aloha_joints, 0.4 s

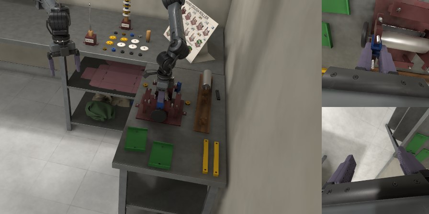R joints -29 -4 9 132 19 -93 -17, 283 -321 312, 17 -4 -98, 21 98 0, 94. L joints 40 4 -60 43 -59 -46 145, 481 61 144, 0 0 -100, -69 72 0, 20. Torso joints 719. Base. Camera 1395 -779 1084, -57 53 -62, 61 78 10
[0.707, 0.075, -1.044, 0.751, -1.023, -0.805, 2.529, 0.22, -0.509, -0.061, 0.156, 2.299, 0.338, -1.615, -0.291, 1.00, 0.719, 0.000, 0.000, 0.000]

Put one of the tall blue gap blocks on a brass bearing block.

[0.708, 0.026, -1.069, 0.615, -0.918, -0.749, 2.426, 0.00, -0.509, -0.062, 0.156, 2.299, 0.338, -1.615, -0.292, 1.00, 0.719, 0.000, 0.000, 0.000]
